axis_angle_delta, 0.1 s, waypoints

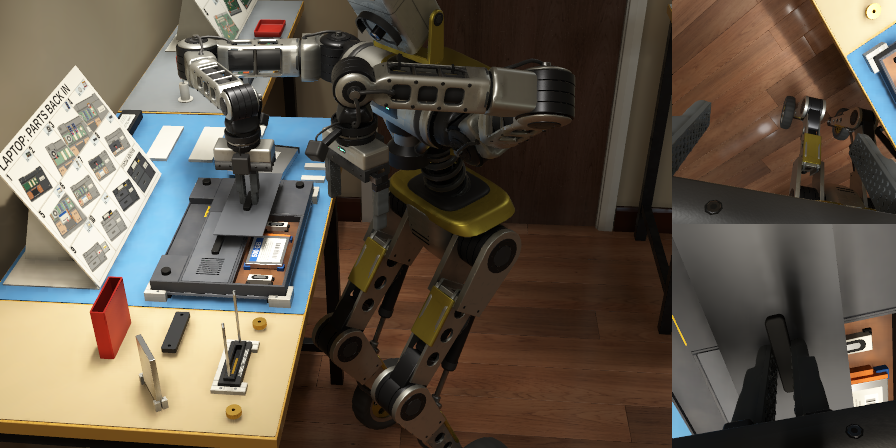R 360 -99 81, 0 -1 -100, -75 67 0, 13. L 381 302 270, 0 0 -100, 0 -100 0, 110. Base. Camera 1093 1319 1054, -46 -70 -55, -82 57 -3

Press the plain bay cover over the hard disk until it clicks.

right position: 1.6 6.0 0.0; rotation: 0.78 -0.57 -0.24 0.4; gripper: 0.0
left position: 0.0 0.0 0.0; rotation: -0.99 0.13 -0.02 0.1
base: 0.0 0.0 0.0
